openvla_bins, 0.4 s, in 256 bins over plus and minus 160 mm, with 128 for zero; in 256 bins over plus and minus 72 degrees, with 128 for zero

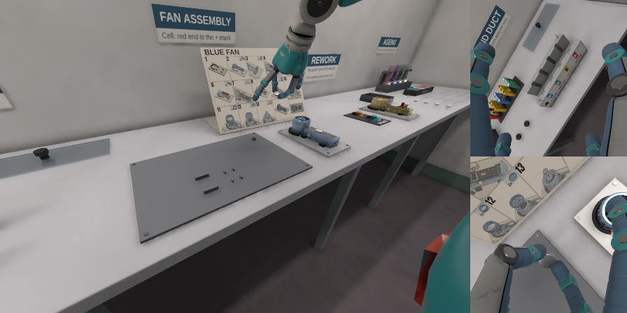R 124 -187 499, -12 51 85, 45 80 -41, 12, tips 0 -13 123, 76 0 121, 0 13 123, -76 0 121. L -411 -13 -206, -14 13 98, 98 -11 15, 126, tips 0 73 123, 73 0 123, 0 -73 123, -73 0 123. Base. Head -38 32. Camera 250, 0 -85 -52

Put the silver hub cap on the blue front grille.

191 140 167 88 135 118 0 128 128 128 128 128 128 128 128 128 128 128 128 128 128 128 128 128 128 255 128 128 128 128 128 128 128 128 128 128 128 128 128 128 128 128 128
